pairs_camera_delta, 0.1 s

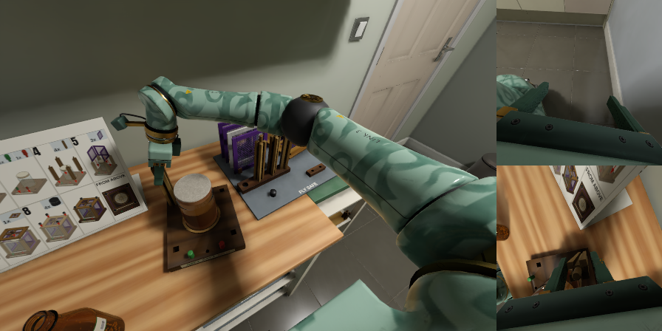R -242 23 511, -32 75 58, -30 -66 69, 43. L -223 903 340, 32 95 4, -93 33 -15, 110. Base. Head -27 44. Camera 1351, 0 -72 -70

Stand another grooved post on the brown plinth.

R: position x=+0 y=-17 z=-16 | L: position x=+0 y=+0 z=+0 | base forward=+0 left=+0 turn_left=+0.0
